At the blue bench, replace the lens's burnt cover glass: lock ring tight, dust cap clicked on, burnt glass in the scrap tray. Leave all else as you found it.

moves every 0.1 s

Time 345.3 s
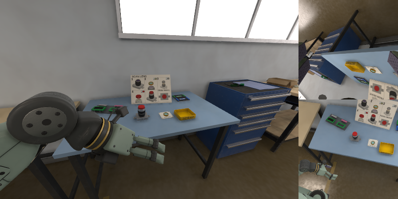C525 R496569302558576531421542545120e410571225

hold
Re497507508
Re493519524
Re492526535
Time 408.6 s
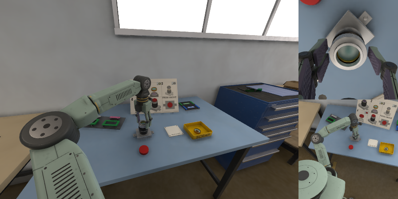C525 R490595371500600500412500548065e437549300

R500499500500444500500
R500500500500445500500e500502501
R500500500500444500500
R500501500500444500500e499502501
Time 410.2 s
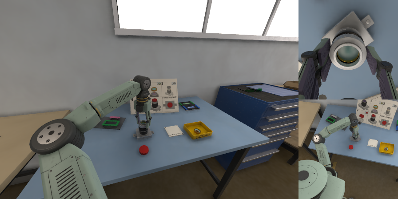C525 R490595371500600500409500542056e435557303

R501500500500556500500e501500501
R501500500500557500500
R501500500500556500500e500498499
R501500500500557500500
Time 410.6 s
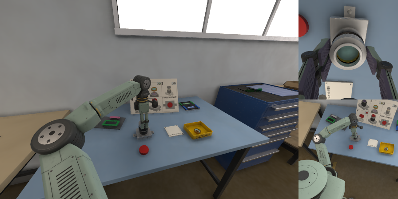C525 R490595371500600500482500598056e436558303

R501500500500557500500e500504502
R501500500500556500500e500497499
R501500500500557500500
R501500500500556500500e500504501
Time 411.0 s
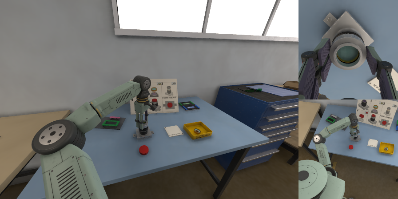C525 R490595371500600500560500580056e435559303

R500500499500555500500e500497498
R500500499500557500500
R500500500500556500500e499502500
R500500500500556500500e500496498
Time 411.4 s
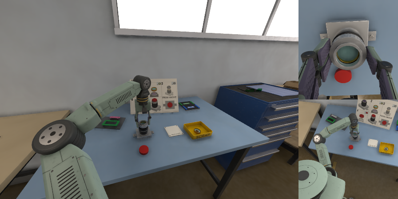C525 R490595371500600500600500508056e435559303

R500500500500556500500
R500500500500552500500
R500500500500532500500
R500500500500512500500
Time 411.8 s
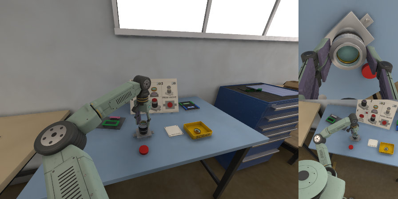C525 R490595371500600500587500451056e435560304

hold
hold
R500500500500501500510
R500500500500497500509
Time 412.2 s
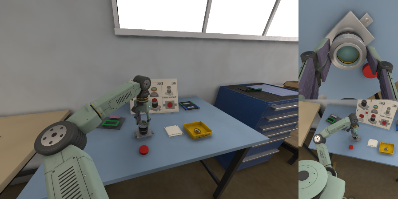C525 R490595371500600500586500450057e435560304

R500500500500477500500
R500500500500456500500e500487494
R500500500500446500500
R500500500500445500500
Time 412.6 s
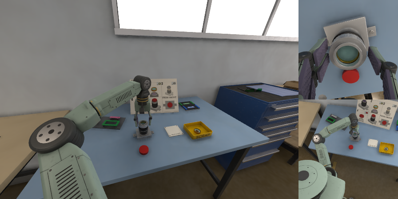C525 R490595371500600500599500511065e436556302

R500500500500443500500
R500500500500444500500
R500500499500444499500
R500500500501444500500
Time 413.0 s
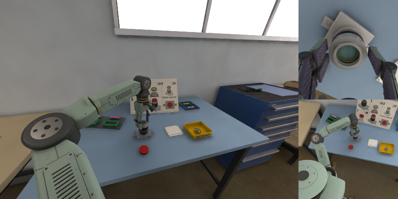C525 R490595371500600500566500575065e437550300

R499500500500444500500e501495498
R500499500500445500500
R500500500500444500500e499503501
R500500500500444500500
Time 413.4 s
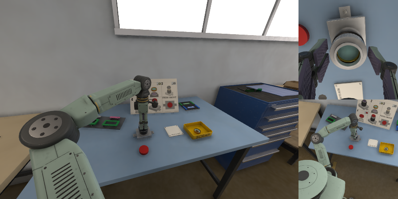C525 R490595371500600500479500598065e437549299

R500501500500445499500e498505501
R500500500500444500500e499502500
R500500500500444500500e500502501
R500499500500443500500e500500500
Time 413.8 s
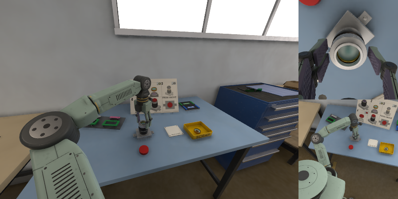C525 R490595371500600500419500558065e437549300

R500500500500445500500e500498499
R500500500500445500500e500500500
R500500500500445500500
R500500500500445500500e500502501
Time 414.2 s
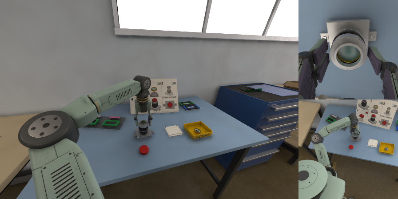C525 R490595371500600500405500470065e437548299

R500500500500444500500
R500501500500448500485e500499500
R500500500500466500500
R500500500500491500500
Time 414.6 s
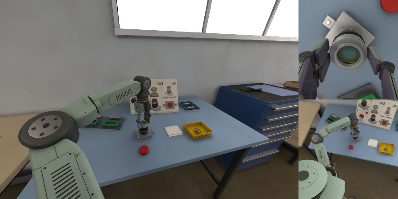C525 R490596371500600500439500421058e437549299

R500500500500521500500
R500500500500545500500
R500500500500554500500
R500500500500556500492
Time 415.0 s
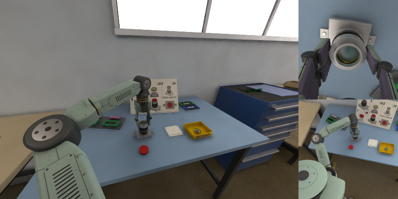C525 R490596371500600500404500473056e436552301

R500500500500557500500e498518507
R501500500500555500500
R501500500500556500504
R501500500500557500500e500499500
